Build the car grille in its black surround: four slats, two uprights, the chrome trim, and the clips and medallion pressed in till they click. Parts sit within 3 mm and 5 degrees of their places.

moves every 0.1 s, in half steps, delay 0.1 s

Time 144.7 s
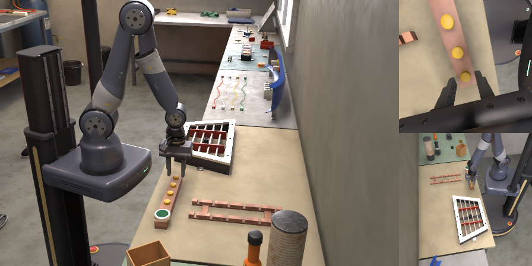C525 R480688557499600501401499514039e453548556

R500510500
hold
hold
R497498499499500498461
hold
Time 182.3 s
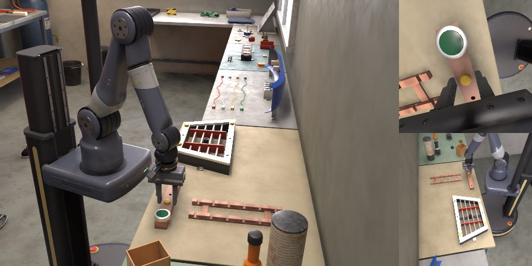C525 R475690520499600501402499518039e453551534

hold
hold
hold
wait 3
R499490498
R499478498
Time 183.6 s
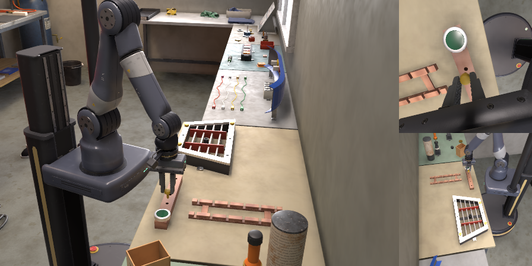C525 R476678521499600500402499518020e441545542

R551472568
R562488581
R564496589
R567500590
R566500588
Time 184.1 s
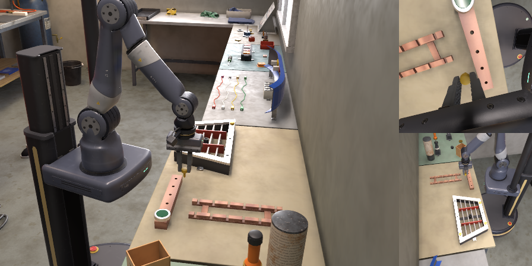C525 R490670540499600500402499517020e441544551

R567502590
R567502590
R567502590
R567502590
R569504589
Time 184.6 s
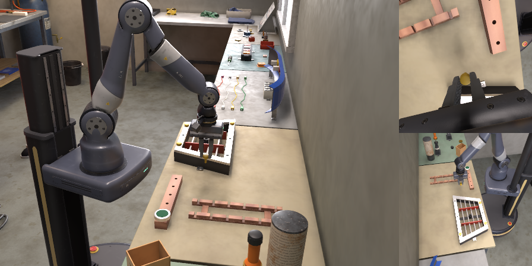C525 R508670564498600500402499517020e453548559

R565506584
R555512575
R547518562
R534518546
R522516529
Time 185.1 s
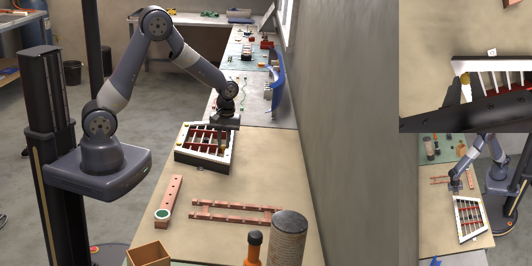C525 R525673585498600500402498517020e466556569

R511510515
R505506509
hold
hold
R499498498
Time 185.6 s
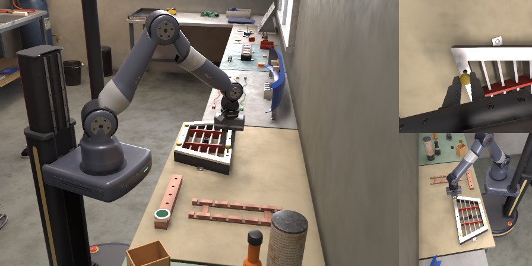C525 R529676590499600500402499517020e470559572

hold
R499500498
R497504499
R497510499
R497514499
R499514496
R499518496
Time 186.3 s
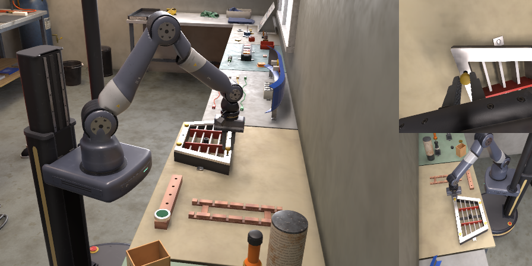C525 R529678590499600500402499517020e471560572

R497522499
R498520501
R498514501
R499508498
R499504498
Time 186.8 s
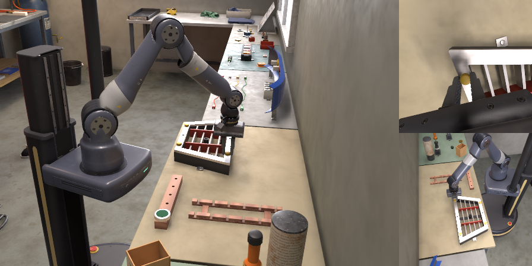C525 R529683590499600500402499517020e474563573

R499504498
R499504498499500498500
hold
hold
R499504498500500500510
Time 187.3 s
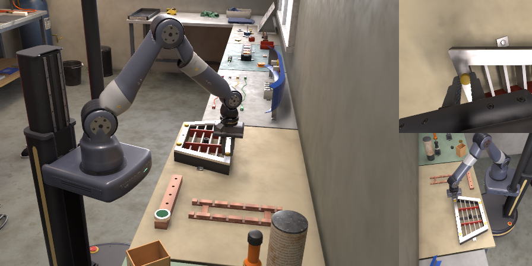C525 R529683590499600500402499517020e474562573

R499504498500500500508
hold
hold
R497494499
R498484501502502499500
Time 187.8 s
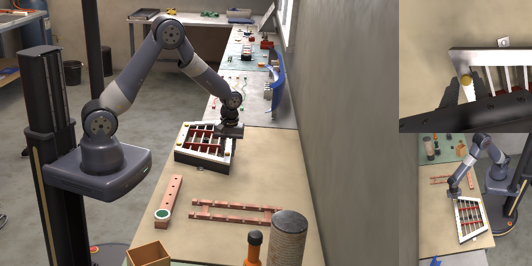C525 R529684590499600500402499517028e474563573

R498474501
R497480499
hold
hold
R499498498500500500472
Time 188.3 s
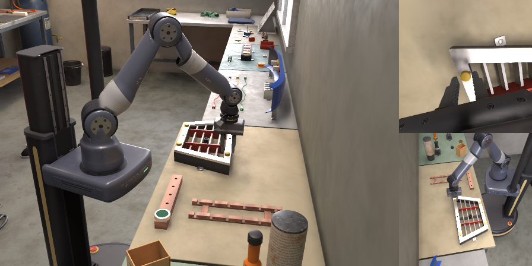C525 R529680590500600501402499518028e472561573

hold
hold
hold
hold
hold
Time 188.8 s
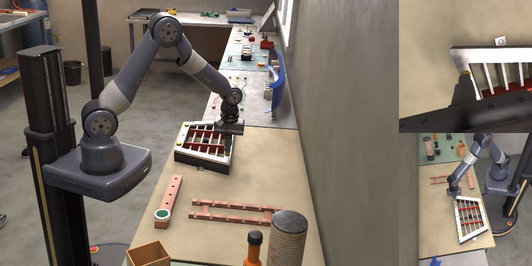C525 R529680590499600501402499518000e472561573

R498500501
R498506501
R497512499
hold
hold
hold
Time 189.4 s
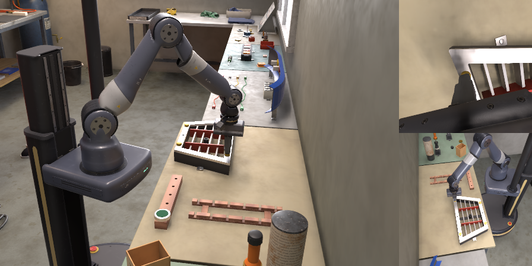C525 R529681590500600501402499518000e473562573

R499512498
R497522499
R499530498
R499536498
hold
hold
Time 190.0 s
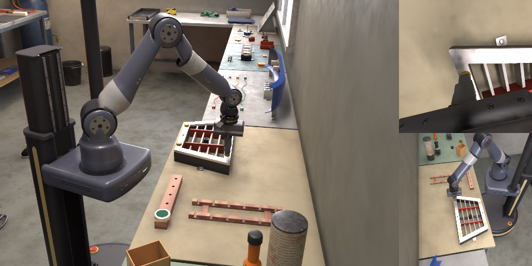C525 R529681590500600501402500518000e473562573

R499540498
R499544498
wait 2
R497532499
R497520499
R497510499
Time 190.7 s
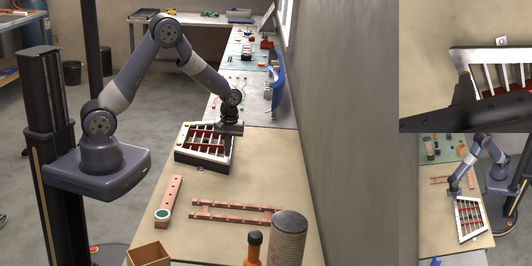C525 R529681590500600501402500518000e473562573

R499498498500500500540
R499488498500500500540
R497478497500500500540
R492476488500500500540
R484480478499500498540
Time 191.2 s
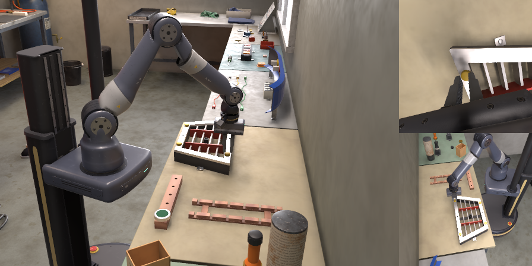C525 R529679590499600500402499518019e472561573

R472486459500500500540
R462490441502500499534
R453496425
R445500415
R444500411
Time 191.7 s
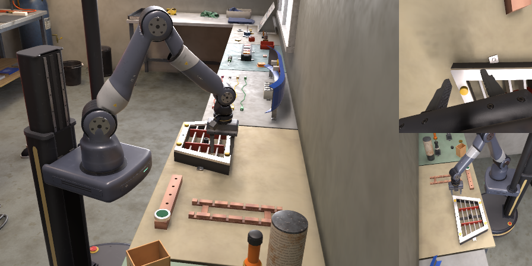C525 R520676577500600501402500518064e465555566

R443500409
R441500408
R441500408
R441500408
R441500408
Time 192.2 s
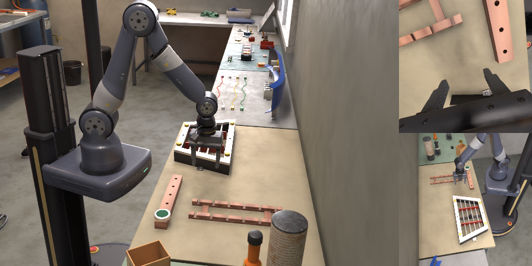C525 R505676553500600501402500518071e455549554

R441498408
R443498407
R443500407
R443502409
R443504409
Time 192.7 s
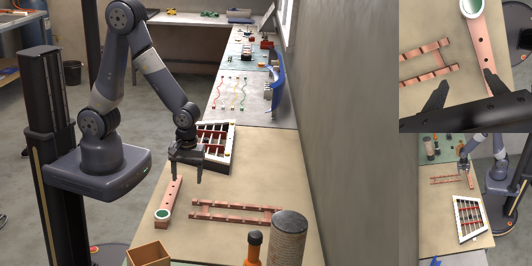C525 R489676528500600502402500518071e446546545

R444506411
R450512422
R458516436
R473518454
R483516468498502501500
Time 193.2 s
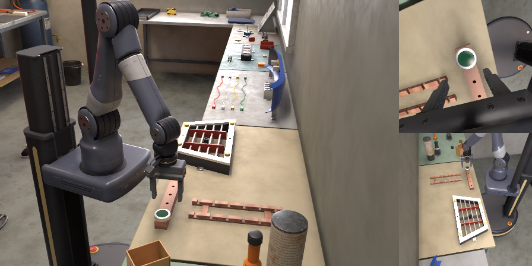C525 R475678507500600502402500518071e443547535

R490510482
R493506492
hold
hold
R500500500
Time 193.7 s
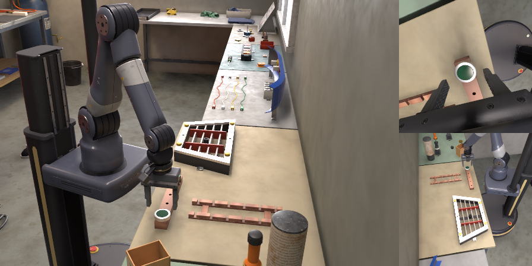C525 R472681503500600501402500519071e443548531

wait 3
R500508500
R500518500
R498528501
R498536501
R498532501
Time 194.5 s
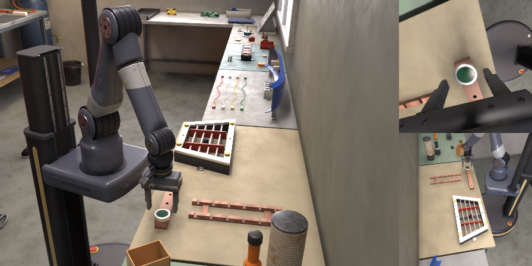C525 R472685503500600501402500519071e446550528

R500522500
R499510498
hold
hold
R498500501500500500460
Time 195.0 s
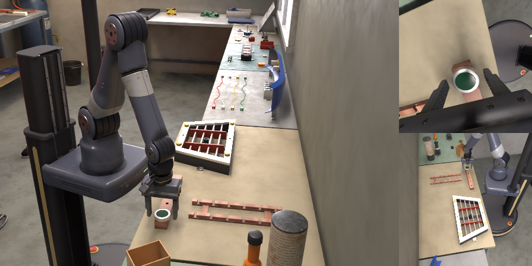C525 R472690503500600501402500519071e450553524

R498500501501500502460
R500498500500500500460
R500498500500500500460
R498500501500500500460
R500500500500500500490
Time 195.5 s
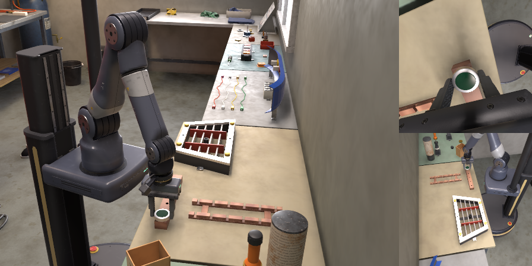C525 R472690503499600501402499519050e450553524

R498500501500500500490
R498500501500500500490
hold
R500500500
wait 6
R501502502
hold
hold
hold
R498492501
R498480501
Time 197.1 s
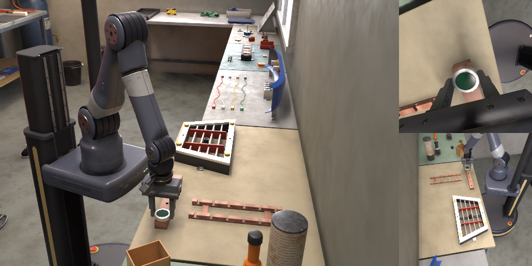C525 R473690503500600501402500519049e450553524

R500462500
R501448504
R504440520
R510438539
R518454563
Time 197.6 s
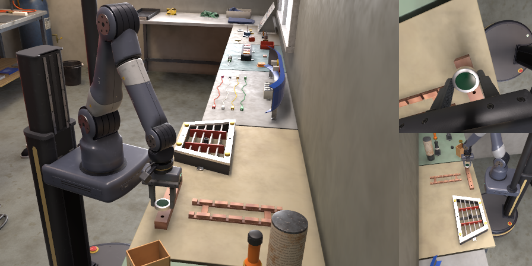C525 R473679504500600501402499519049e442547533

R524472582
R527488596
R529496604
R530500608
R530502606
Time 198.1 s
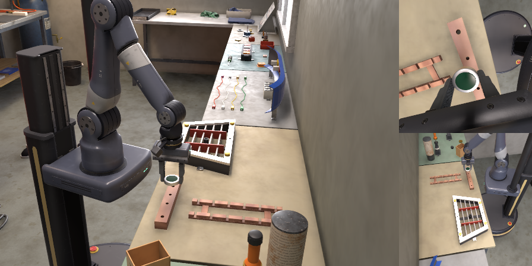C525 R480672527499600500402499519049e437544547

R530502606
R530500606
R530500606
R530500606
R530500606
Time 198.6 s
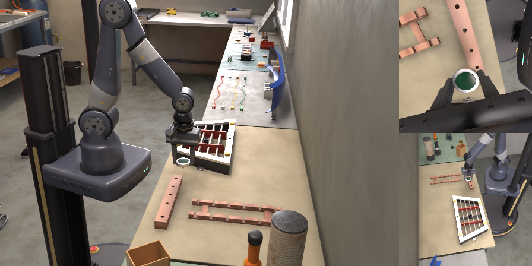C525 R488672555499600500402499519049e440544556

R530500606504500499500
R530502606
R530500606
R530500606
R530500606
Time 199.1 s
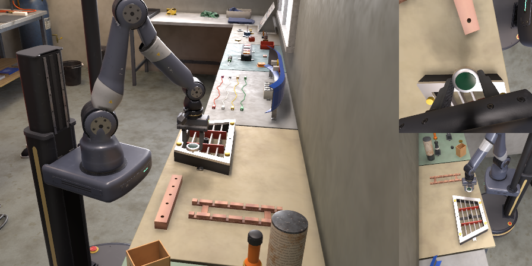C525 R496672583500600501402499519049e447546566

R529502604
R530502606
R529506602
R527512598
R524520587
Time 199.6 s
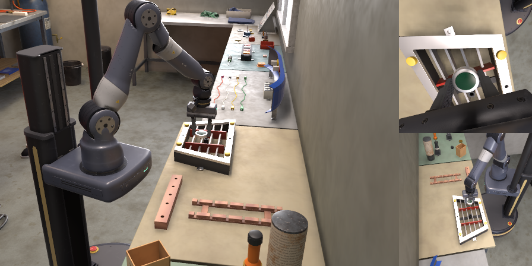C525 R505673615499600500402499519049e457555583

R518526570
R513524548
R510520530
R505512515
R502508508
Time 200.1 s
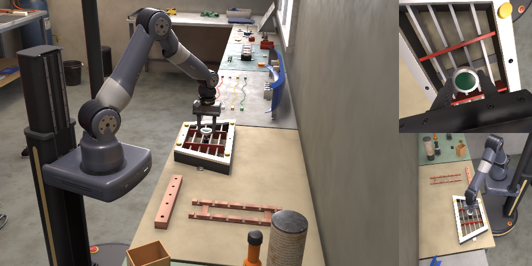C525 R509679629499600501402499519049e462561591

hold
hold
hold
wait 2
R499498496
hold
